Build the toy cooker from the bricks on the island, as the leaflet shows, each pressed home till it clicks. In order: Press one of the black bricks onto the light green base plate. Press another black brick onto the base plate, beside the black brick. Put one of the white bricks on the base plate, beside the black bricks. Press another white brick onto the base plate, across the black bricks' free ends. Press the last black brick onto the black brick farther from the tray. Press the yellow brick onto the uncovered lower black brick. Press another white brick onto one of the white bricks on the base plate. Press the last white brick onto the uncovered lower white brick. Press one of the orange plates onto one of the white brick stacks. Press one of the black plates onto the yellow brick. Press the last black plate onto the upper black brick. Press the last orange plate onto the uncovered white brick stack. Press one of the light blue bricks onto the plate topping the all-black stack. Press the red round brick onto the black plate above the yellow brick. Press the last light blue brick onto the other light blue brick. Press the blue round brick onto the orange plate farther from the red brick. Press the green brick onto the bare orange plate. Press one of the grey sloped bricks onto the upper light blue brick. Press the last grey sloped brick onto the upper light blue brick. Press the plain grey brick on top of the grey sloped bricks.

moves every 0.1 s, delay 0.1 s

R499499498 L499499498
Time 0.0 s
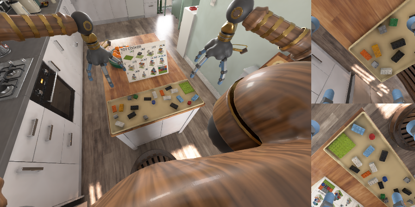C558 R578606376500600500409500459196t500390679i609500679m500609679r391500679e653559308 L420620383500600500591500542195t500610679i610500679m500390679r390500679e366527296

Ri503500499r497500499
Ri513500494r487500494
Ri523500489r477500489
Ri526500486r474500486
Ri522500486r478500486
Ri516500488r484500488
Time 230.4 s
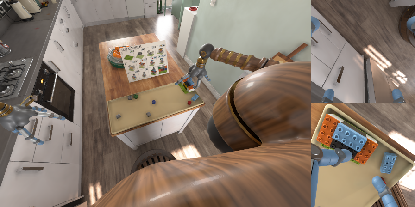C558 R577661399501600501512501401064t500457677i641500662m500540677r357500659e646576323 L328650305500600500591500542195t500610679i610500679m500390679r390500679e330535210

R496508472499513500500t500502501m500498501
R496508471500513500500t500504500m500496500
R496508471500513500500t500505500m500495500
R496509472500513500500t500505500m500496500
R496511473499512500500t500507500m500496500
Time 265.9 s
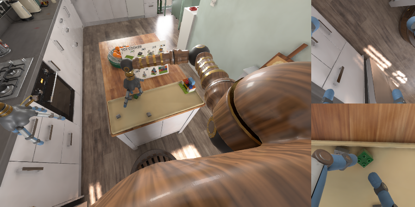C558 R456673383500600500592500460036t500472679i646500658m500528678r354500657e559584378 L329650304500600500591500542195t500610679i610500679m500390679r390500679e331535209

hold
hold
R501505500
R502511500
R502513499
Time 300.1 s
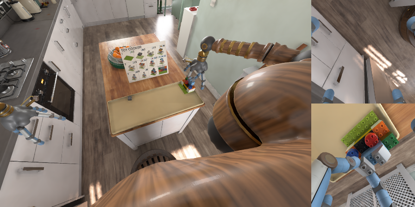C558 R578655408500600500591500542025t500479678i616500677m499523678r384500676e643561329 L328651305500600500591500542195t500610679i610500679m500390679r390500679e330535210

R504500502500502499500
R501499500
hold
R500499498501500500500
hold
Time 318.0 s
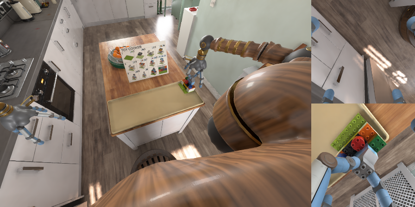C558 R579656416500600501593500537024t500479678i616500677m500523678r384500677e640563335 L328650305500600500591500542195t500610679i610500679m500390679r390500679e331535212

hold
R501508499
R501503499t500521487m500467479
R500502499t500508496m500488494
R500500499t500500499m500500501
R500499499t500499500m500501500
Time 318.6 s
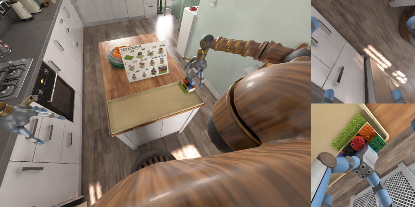C558 R578656415500600500593500537026t500478678i616500677m500523679r384500677e640562334 L328650305500600500591500541195t500610679i610500679m500390679r390500679e331535211

R500499499t500499500m500501500
R500498499t500499499m500502499
R500496499t500495499i505500497m500505499r495500497
Rt500487500i516500491m500511499r484500491
R501498498t500489501i520500488r479500488
Ri520500488m500507500r480500488
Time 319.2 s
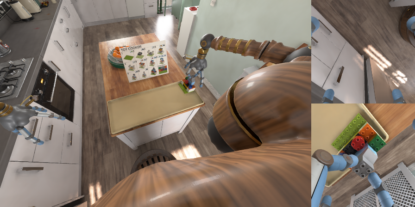C558 R578655415499600500593500537039t500471678i621500674m500529678r379500674e640561333 L328650305500600500591500542195t500610679i610500679m500390679r390500679e331535210

Ri512500491m500502501r487500491
Rt500497500i510500493m500503500r491500492
R499496496t500496500i506500495m500504500r494500495
R498492493i505500496r495500496
R498487488e503498496
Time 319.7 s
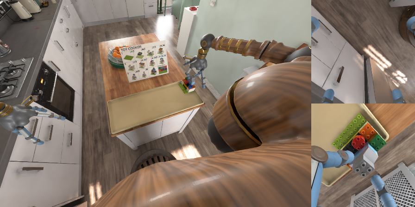C558 R578654415499600500593500537056t500462679i645500659m500537678r357500660e641561333 L328650305500600500591500542195t500610679i610500679m500390679r390500679e331535210

R498483483i503500497e505494493 Le499499504
R496478477e507488489
R495475472
R494470469
R494470467
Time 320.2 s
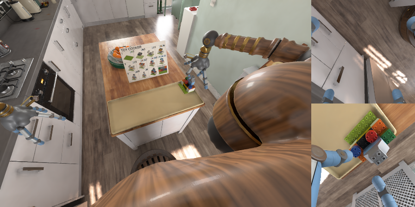C558 R576645405500600501593500537060t500460679i643500660m500540678r354500658e645556326 L328650305500600500591500542195t500610679i610500679m500390679r390500679e331535210

R494471469i504500496
R494474471
R496480479
R498487486
R500494493
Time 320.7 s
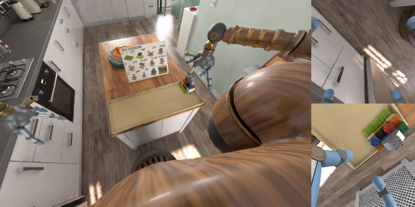C558 R573631390500600501593500537060t500460679i643500660m500540678r354500658e649546318 L328650305500600500591500542195t500610679i610500679m500390679r390500679e331535211

R500498497
hold
hold
hold
hold
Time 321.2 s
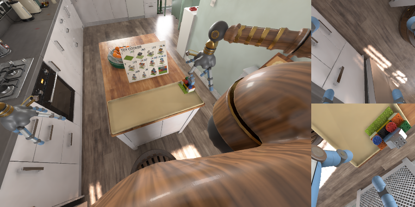C558 R573629388499600500593500537060t500460679i643500660m500540678r354500658e649545316 L328650305500600500591500542195t500610679i610500679m500390679r390500679e330535210

hold
hold
hold
hold
hold
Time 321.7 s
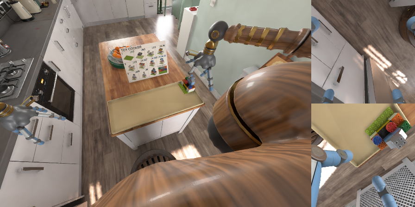C558 R573629388499600500593500537060t500460679i643500660m500540678r354500658e649545317 L328650305500600500591500542195t500610679i610500679m500390679r390500679e331535211

hold
hold
hold
hold
hold
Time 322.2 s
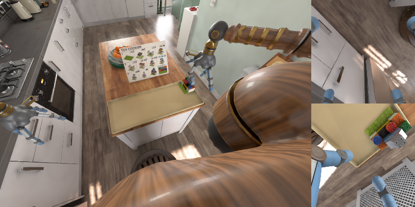C558 R573629388499600500593500537060t500460679i643500660m500540678r354500658e649545317 L328650305500600500591500542195t500610679i610500679m500390679r390500679e331535210

done
